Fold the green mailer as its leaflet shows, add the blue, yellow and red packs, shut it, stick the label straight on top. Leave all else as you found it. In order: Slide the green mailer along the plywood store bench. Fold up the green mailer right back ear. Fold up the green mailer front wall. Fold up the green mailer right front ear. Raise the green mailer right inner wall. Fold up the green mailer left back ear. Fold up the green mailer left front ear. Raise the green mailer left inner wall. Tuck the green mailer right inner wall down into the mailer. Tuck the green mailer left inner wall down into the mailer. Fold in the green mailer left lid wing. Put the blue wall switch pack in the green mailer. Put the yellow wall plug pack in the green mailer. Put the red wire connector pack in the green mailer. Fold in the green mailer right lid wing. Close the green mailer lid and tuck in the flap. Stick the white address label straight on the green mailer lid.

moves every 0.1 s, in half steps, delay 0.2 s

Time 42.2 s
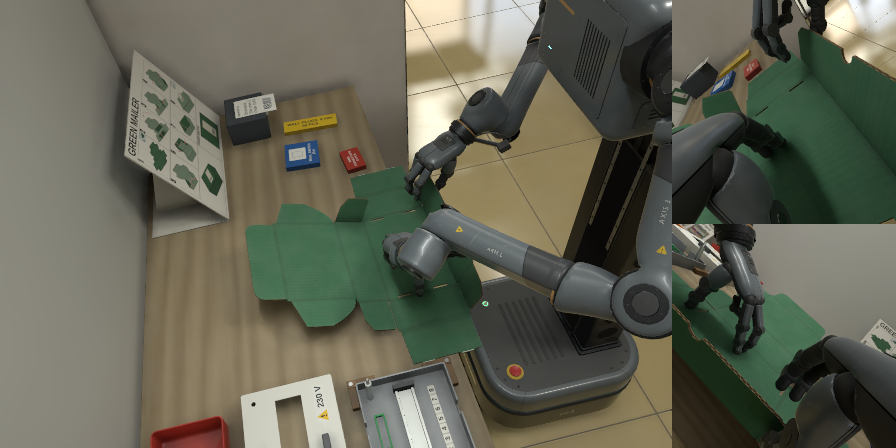C549 R525730471470594484418466453043t517519624i526579625m506579624r487541567e612674558 L508741423498600503533503406096t517513621i529394623m506392624r487460567e586670353

R491510525508490487500 Lt500495501m500502502
R497504508503496494500 Lm500503502
hold
Lt499495501
R496500499
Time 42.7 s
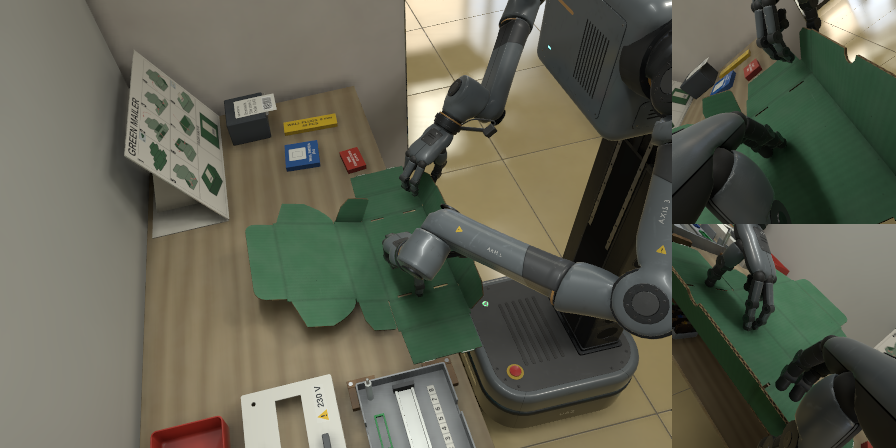C549 R524733478483598488421480442048t517515624i526579625m506579624r487541567e596666570 L508741423498600503532503405096t517513621i529394623m506391624r487460567e587670353

Lt499495501m500504502
hold
Lm500505502
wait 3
Lm500506502
Re522510489
Re548522472
Re561528462 Lm500506502
Re565528454
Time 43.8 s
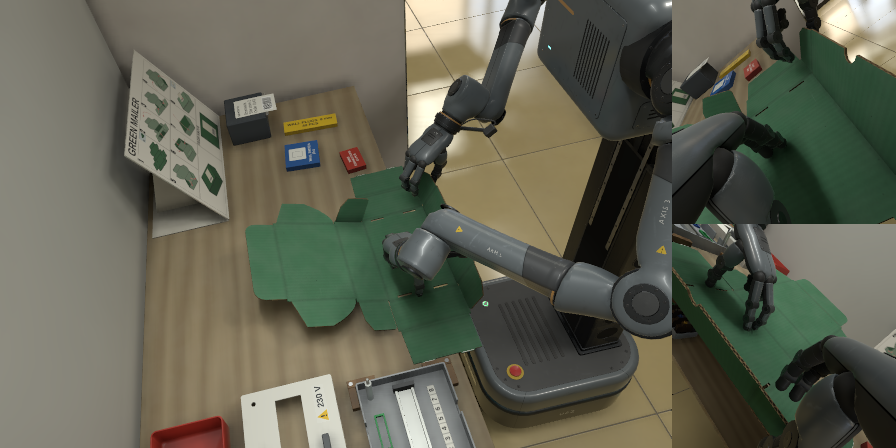C549 R524733478483598488421480443048t517515624i526579625m506579624r487541567e598667569 L508741423498600503532503405096t517513621i529394623m506392624r487460567e587670353

R498502500e563526450 Lm500506502
Re560524445
R498502500e558522441 Lm500507502
Re555520437
Re539512449
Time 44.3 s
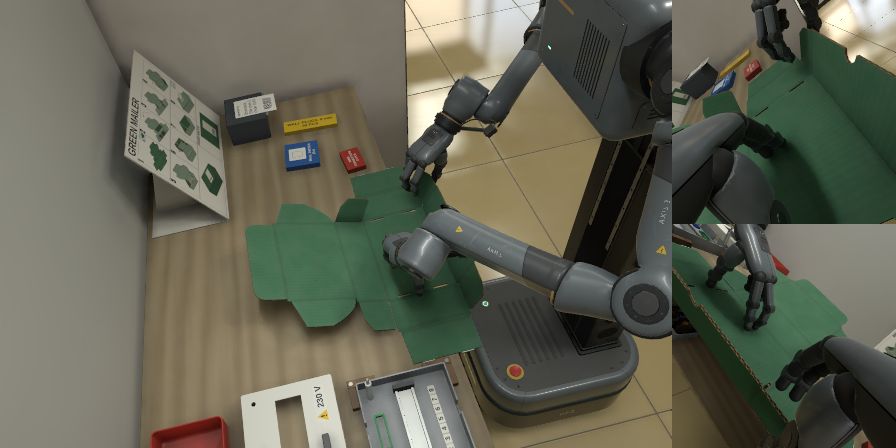C549 R524733478483598488421479443048t517515624i526579625m506579624r487541567e614674557 L508741423498600503532503405096t517513621i529394623m506392624r487460567e587670353

hold
hold
Lm500508502
R498502500
hold
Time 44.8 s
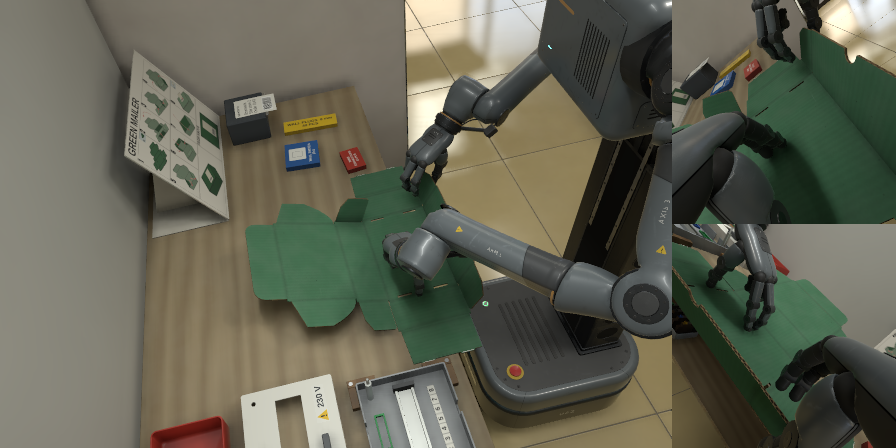C549 R524733478483598488421479443048t517515624i526579625m506579624r487541567e622677547 L508741423498600503532503405096t517513621i529394623m506392624r487460567e587670353

R492500499500498500500
R470490496500494500500
R449482489500490500500
R442478478500488500500 Lm500508502
R448480469500486498500 Lm500508502
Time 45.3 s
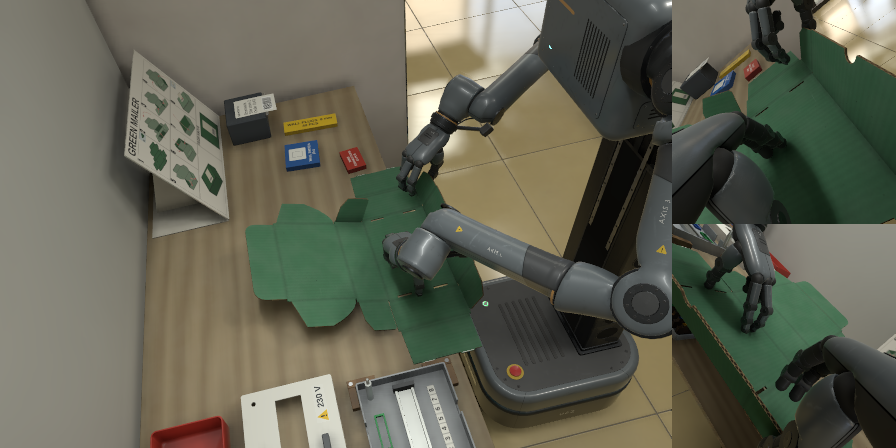C549 R520732477483598488422479440048t517515624i526579625m506579624r487541567e619678549 L508741423498600503532503405096t517513621i529394623m506392624r487460567e586670353

R464482455498486500500
R477484445498488500500 Lm500508502
R496490439500488500500
R512494441500486500500t500503499
R527500447500486500500
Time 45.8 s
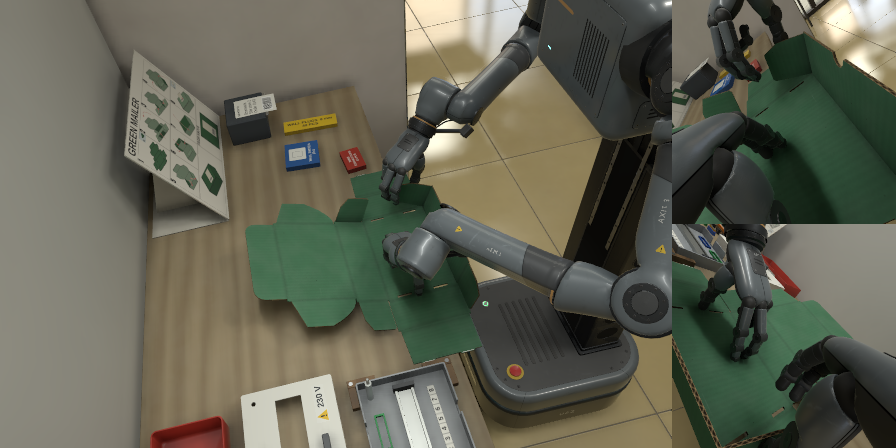C549 R511727466485598486430479431050t516513624i526579625m506579624r487541567e600683551 L508741424498600503532503405096t517513621i529394623m506393624r487460567e587670353

R531500462500486498500
R511480493500478498500t501502500
R490458527503468496500e431464568
R489454551504464497500t502501500e428438587
R497460566503464496500t501500500e441414597 Lm500509502
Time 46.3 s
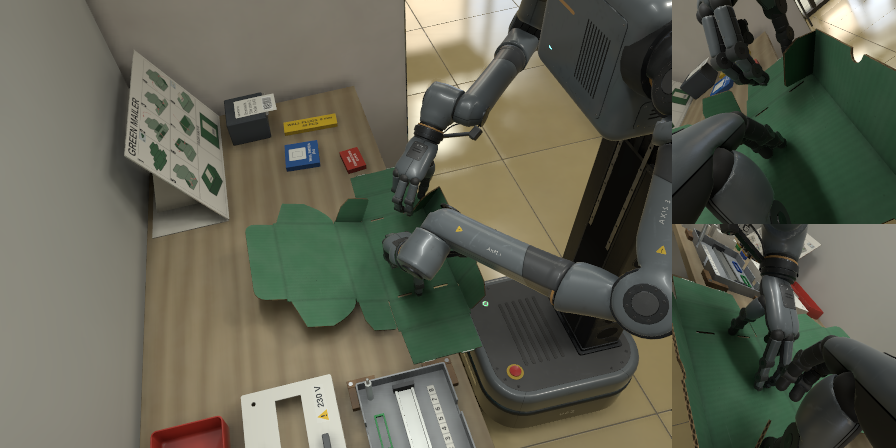C549 R516725457487598484441480422048t516515623i526579625m506579624r487541567e594684551 L508741423498600503532503405096t517512621i529394623m506392624r487460567e586670353

R505478585500464498500t500499500
R507496598498466500500
R505512601494472501500
R503526601488478502500e502398547
R501540597484486502500e532456520
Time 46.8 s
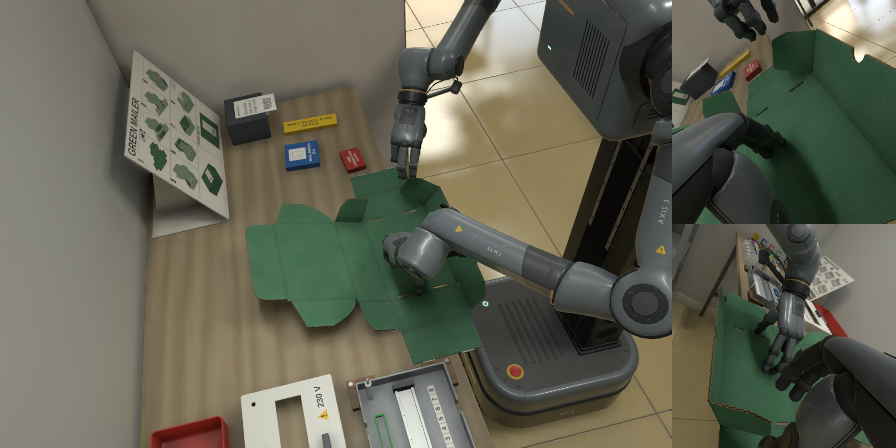C549 R518717479494598483472482406048t517515623i526579625m506579624r487541567e580659576 L508741424498600503532503405096t517512621i529394623m506393624r487460567e586670353

R502552589479492503500e550508501
R497566566475496505500e551556480
R491576541473498505500e541582463
R485580520473502505500e525588451 Lm500509503
R481572504477504505500e507578448
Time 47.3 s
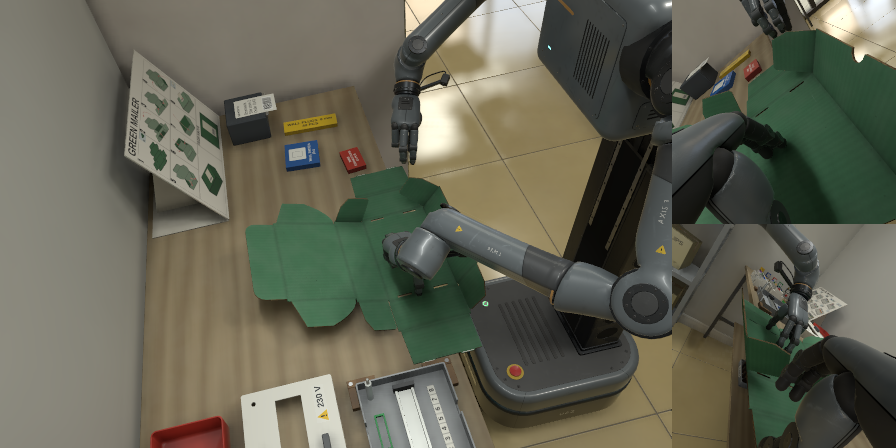C549 R518731501493593464483463409048t517515623i526579625m506579624r487541567e589651580 L508741424498600503532503405096t517512621i529394623m506393624r487460567e586671353

R478546483488502502500
R475518475496500499500 Lm500508502
R482504482500500500500
Lt500496501
hold
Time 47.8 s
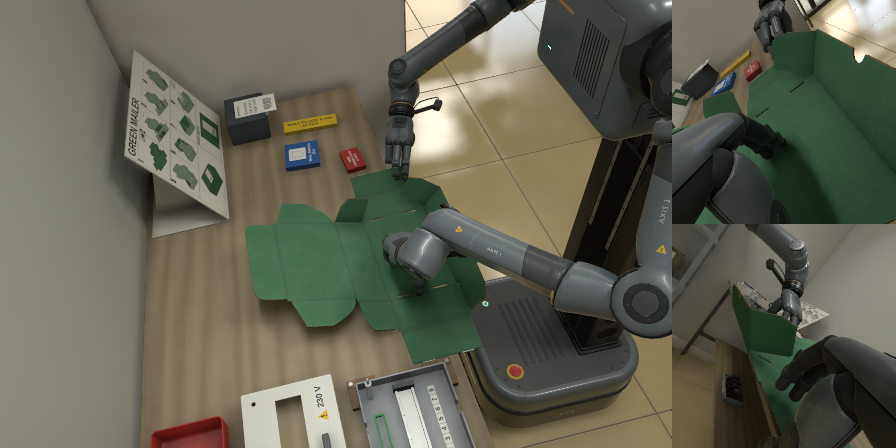C549 R513743499490587451483450415048t517515623i526579625m506579624r487541567e589668569 L508740424497600503532504405096t517512621i529394623m506393625r487460567e587670353

Rt500500501
hold
R493494495 Lm500507501
R485476488
R481454479
R483434474504496499500t500501499
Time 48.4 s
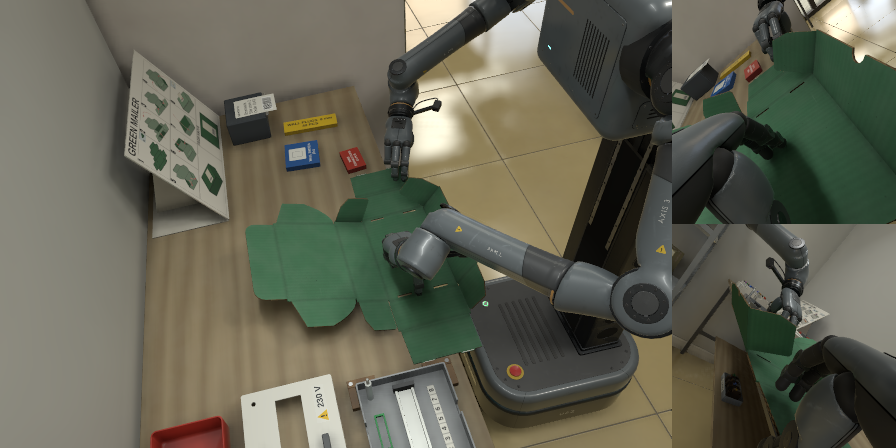C549 R513743499490587451483450415048t517514624i526579625m506579624r487541567e589668569 L508740424497600503532504405096t517512621i529394623m506393625r487460567e587670353

R491424464510494497500e471452535
R496424455512492498500e459444535
R497428445515490496500e450448526
R498434435517490496500t500502500 Lm500507502
R501442428516490498500
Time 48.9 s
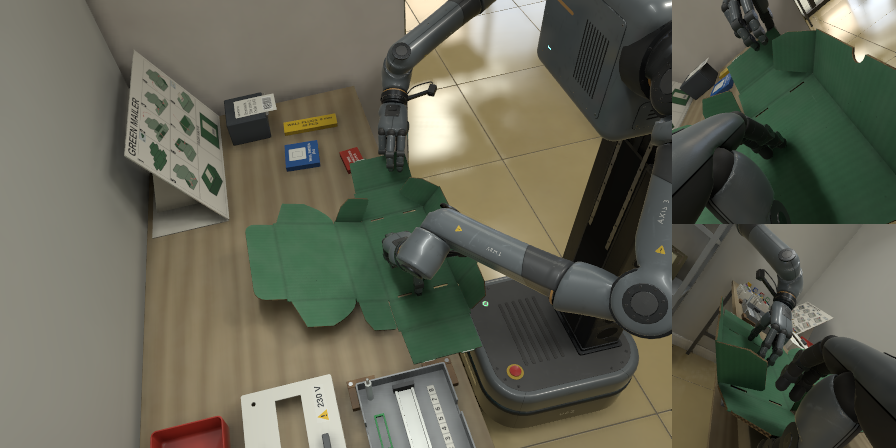C549 R510725491492590457485456411049t517514623i526579625m506579624r487541567e583658576 L508741424498600503532503405096t517512621i529394623m506393624r487460567e586671353

R504452422516490498500
R509464416516490498500
R511478413516490498500 Lt501496501m500507502
R514490409516490498500t500503500
R516502409516490498500
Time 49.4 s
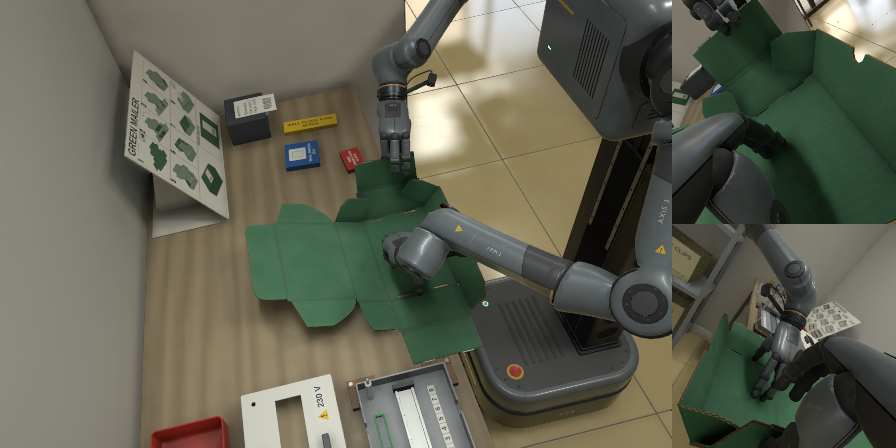C549 R512711472498596471494471404049t517514623i526579625m506579624r487541567e566652576 L508741424498600503532503405096t517512621i529394623m506393624r487460567e586670353

R510506437510494499500t500503501
R493496507498502500500
R477486568488506500500e538458547
R472482593484508500500
R469478583488508500500
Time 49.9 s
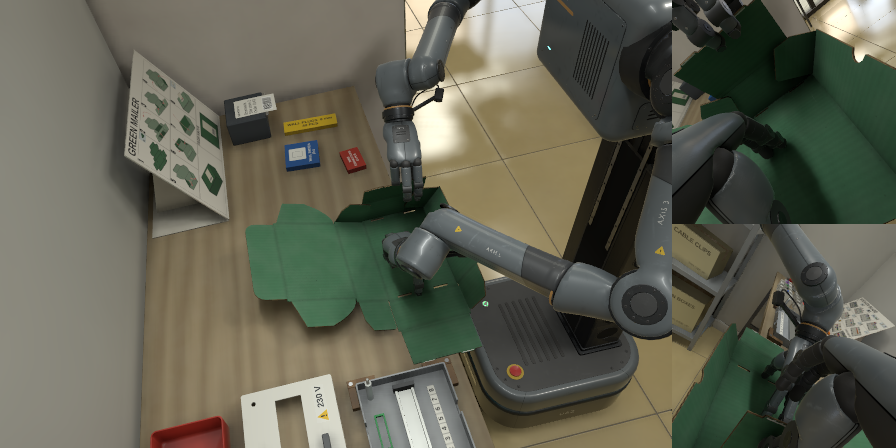C549 R514709457500598481499481402048t517515624i527579625m506579624r487541567e556660567 L508741424498600503532503405096t517512622i529394623m506393624r487460567e586670353

R468468556
R474466517504498501500t500500499
R487482464516492498500t500499499
R498504425527486497500 Lm500506503
R499526413528486500500t500498500
